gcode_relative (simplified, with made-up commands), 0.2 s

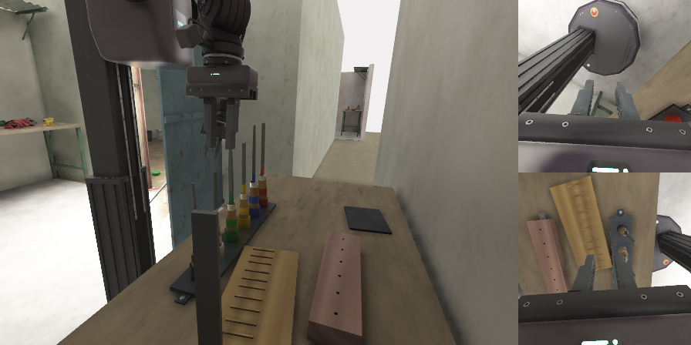R 299 -345 305, -3 -10 -99, -96 29 0, 26. L 143 218 156, -18 -23 -96, 97 10 -21, 30. Base. Camera 389 -784 379, -5 96 -28, 100 6 2

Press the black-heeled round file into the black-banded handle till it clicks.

G4 P0
